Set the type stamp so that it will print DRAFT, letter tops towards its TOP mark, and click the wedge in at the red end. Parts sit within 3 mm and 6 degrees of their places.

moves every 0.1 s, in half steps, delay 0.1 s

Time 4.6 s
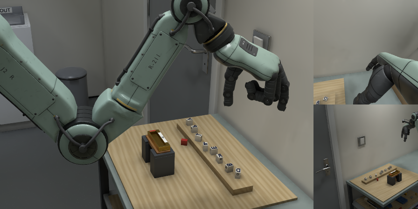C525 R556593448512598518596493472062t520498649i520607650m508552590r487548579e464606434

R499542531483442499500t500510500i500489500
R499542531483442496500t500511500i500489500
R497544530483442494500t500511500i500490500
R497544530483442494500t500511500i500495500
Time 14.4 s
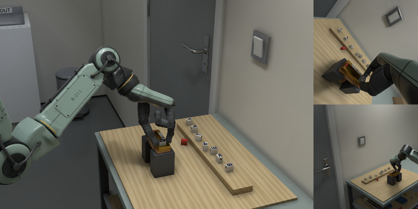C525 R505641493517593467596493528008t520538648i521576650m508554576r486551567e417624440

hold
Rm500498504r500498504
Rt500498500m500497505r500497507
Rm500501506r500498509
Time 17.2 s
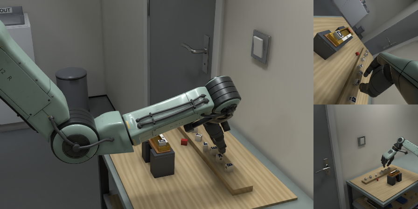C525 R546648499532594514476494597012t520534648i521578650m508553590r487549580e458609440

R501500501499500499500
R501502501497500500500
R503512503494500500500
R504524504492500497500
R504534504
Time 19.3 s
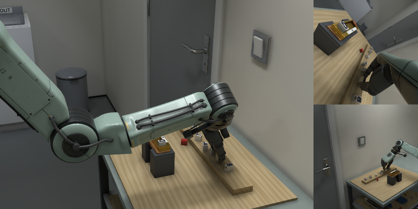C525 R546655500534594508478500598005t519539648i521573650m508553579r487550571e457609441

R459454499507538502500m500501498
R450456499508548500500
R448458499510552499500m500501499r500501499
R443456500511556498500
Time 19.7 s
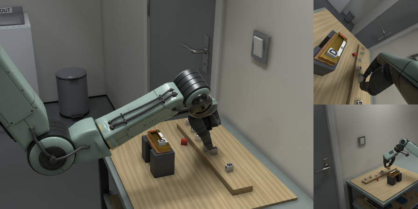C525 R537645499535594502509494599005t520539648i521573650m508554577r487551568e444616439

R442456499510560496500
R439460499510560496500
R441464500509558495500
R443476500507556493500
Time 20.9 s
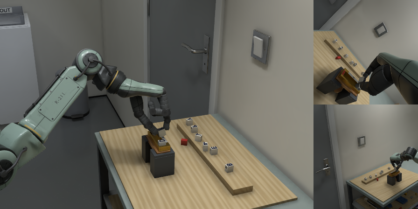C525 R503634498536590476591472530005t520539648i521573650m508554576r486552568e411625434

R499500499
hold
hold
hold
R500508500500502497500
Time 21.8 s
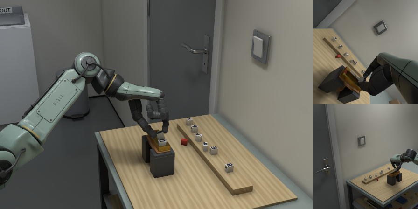C525 R503637497536590475592471527005t520539648i521573650m508554576r486552568e410625434

R499510499500500503500
R497506500498500504500
R497504500498500507500
R500504500497500514500
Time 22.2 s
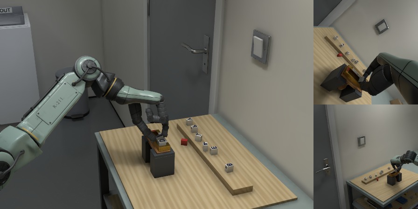C525 R503639497535590474592472528005t520539648i521573650m508554576r486552568e410625433

R504506502493500520500
R508506500492500521500
R510506499493500522500
R507502499495500515500
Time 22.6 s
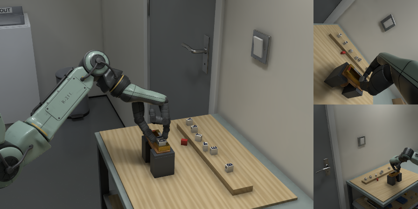C525 R503641497524593471595485529005t519540648i521574650m508554576r486552568e414624438

R506500497498500507500
hold
hold
hold
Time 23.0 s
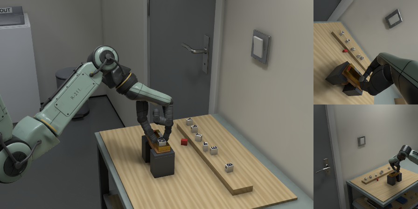C525 R504641497517594469595493529005t520539648i521573650m508554576r486552568e417624441

Rt501504499i501495499
Rt500501500i500501500
Rt500499500
hold
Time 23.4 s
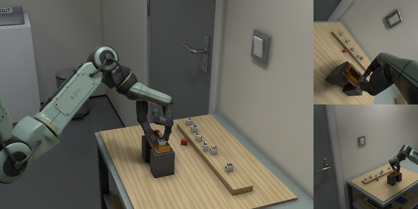C525 R504641497517594469595492529007t520538649i521574650m508554576r486552568e417624441

Rt500499500i500501500
Rt500499500
Rt500495500i499505500m500500501r500500501
Rm500501504r500498505
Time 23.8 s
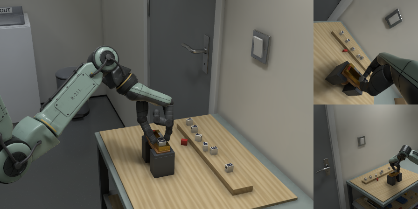C525 R504641497517594469595493529009t519537649i521576651m508554576r486552568e417624441

Rm500498508r500499506
Rt500499500m500499505r500499506
Rm500497506r500499506
Rm500499505r500498505
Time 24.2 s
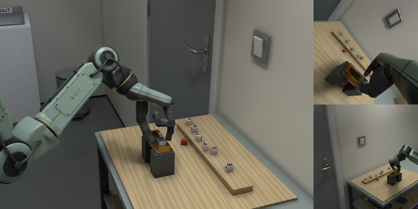C525 R504641497517594469595493529015t519533649i520580651m508552583r487550575e417624441

R500496500m500499504r500499504
R500492500m500500503
R502482509500494500500m500501502
R507472523500482500500
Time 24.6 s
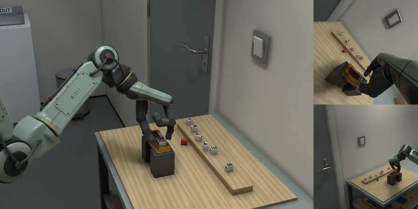C525 R504640497517594469595493529014t519533649i520580651m508551588r487549579e417623441

R514474542500464500500
R521484562499444499500m499501501
R526492573499432499500i500498499
R527498578500430500500t501504499i501494498m500501500r500500499
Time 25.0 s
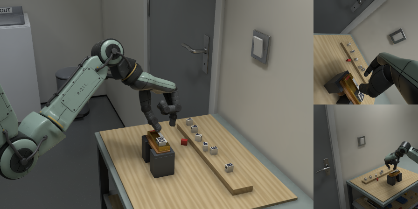C525 R508635508526593475581493559015t519533649i520580651m508552589r487549579e420623444

R529500579501428499500t500501500i500497500r500500501
R530500578501428499500t500501500i500499500r500500501
R530502578501428499500t500504499i500497499m500500499r500500499
R532504579504428499500t500500501i500500501m500500501r500500499
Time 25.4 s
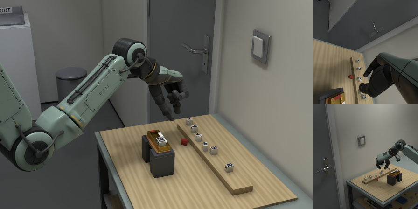C525 R514635523535593489545494589012t520534648i521577650m508553589r487549580e428620448

R530512575504430499500t500501500i500500501m500500501
R528524566503438500500t500503499i500496499m500500499r500500499
R527534559503444500500t499500500i500501500m499500500r500500501
R523536552503450500500t500499500i500502500
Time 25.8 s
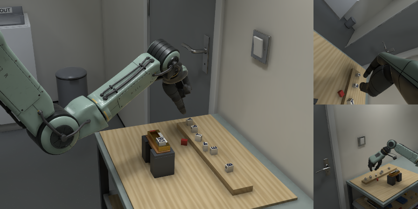C525 R522639542537593510491493599007t520538648i521574649m508553589r487549579e442614455

R519534545503458500500t500498501m500500501
R516532542503460500500
R514528536503466500500
R512520525501476501500
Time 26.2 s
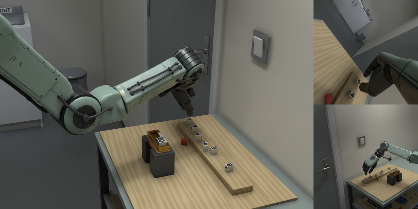C525 R526646553532592522460492591010t519536649i521577650m508553590r487549580e454604462

R508512515500486500500
hold
hold
hold
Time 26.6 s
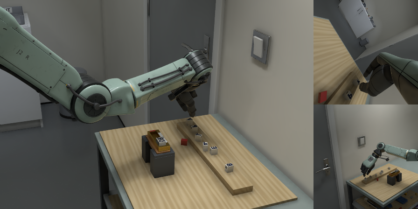C525 R527648555530592525452492587010t519536649i521577650m508553590r487549580e460599466

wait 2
R500500503
R501502504496500498500
R501512507492502497500
R502522509490502495500
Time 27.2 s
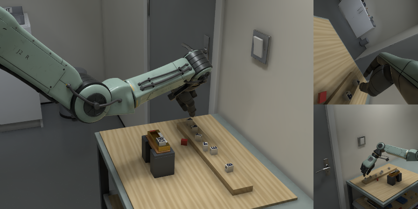C525 R527649556530592524452493587010t519536649i521577650m508553590r487549580e460598467

R500534506493500495500
R500536503497500497500t500503500i500499500
R500528500t500506500i500496500
R500514500i500496500
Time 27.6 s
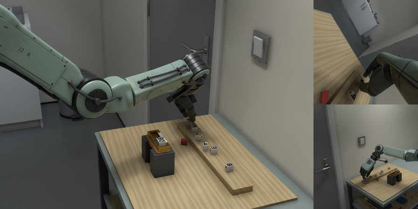C525 R528655557533593519452499588010t519536649i521577650m508553590r487549580e460597469

R500504500t500505500i500495500
Rt500501500i500498500
Rt500504499i500496499m500500499r500500499
Rt501507498i501493498m500500496r500500496
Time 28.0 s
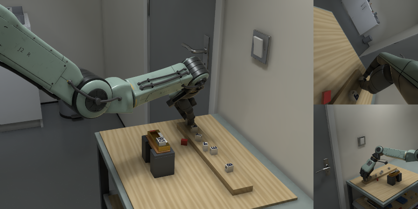C525 R528657557533593519452499588002t520541649i521572650m508553590r487549580e460597469

Rt501510497i502491497
Rm500500496r500500496
Rt501510497i501491497m500500496r500500497
Rm500500496r500500497
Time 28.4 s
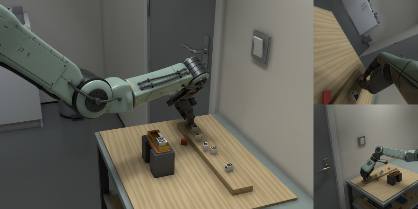C525 R528657557533593519452499588000t520543648i522571650m508553586r487549576e460597469

Rm500500496r500501497
R500498500500504500500m500500496r500501497
R500496500500510500500
R499496501499528499500m500500497r500501497
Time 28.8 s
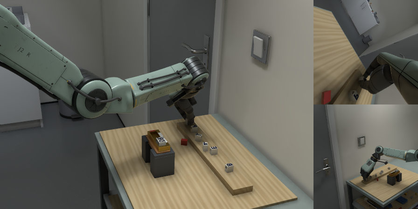C525 R528657557533593518454499589000t520543648i521571650m508553580r487550572e460597469

R498496504499546499500m500500497r500501497
R497496506500556500500
R498498504500558500500m500501498r500501498
R500500506500556500500
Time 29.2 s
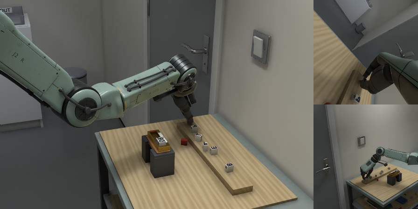C525 R528656557537593507482500598000t520543648i521571650m508553577r487551568e452603467

R500500506500554497500
R500498506500554497500
R500500506499554499500
R501500504499554499500
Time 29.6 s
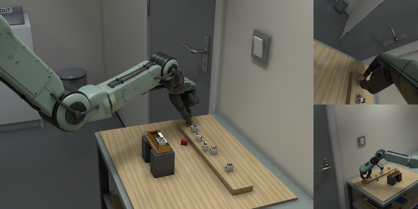C525 R528656557537593494519500598001t520543648i521571650m508554576r486551567e446606469

R501500504499554499500
R501498504500556497500
R504498504499556499500
R503502503499556499500
